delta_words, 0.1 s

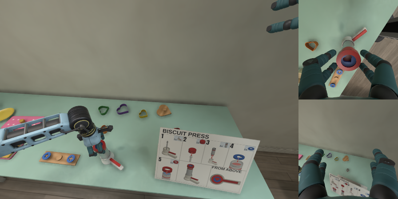R 299 47 268, -24 50 83, 97 9 22, 112, tips 19 -66 131, 19 66 131, -19 66 131, -19 -66 131. L -244 555 238, 0 100 -1, 31 -1 -95, 55, tips 18 36 131, 19 -36 131, -19 -35 131, -19 36 131. Base. Head 0 45. Camera 731, 0 71 71, 100 0 0

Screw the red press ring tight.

R right 0 L right 0 ccw 40 tipleft 1 close 1i500500500r500500500 B500500500 E499500
